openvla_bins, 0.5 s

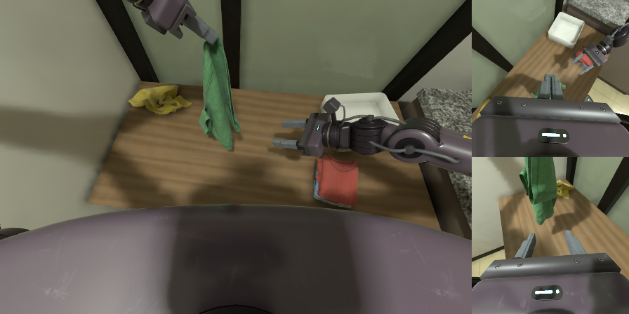R 133 -69 550, -76 -11 64, 45 -80 39, 60. L -53 -242 375, 61 7 79, 41 82 -39, 2. Base. Head 0 64. Camera 721, 0 -43 -90

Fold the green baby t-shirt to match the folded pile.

121 120 131 127 139 151 140 134 117 138 125 110 100 0 128 128 128 128 128
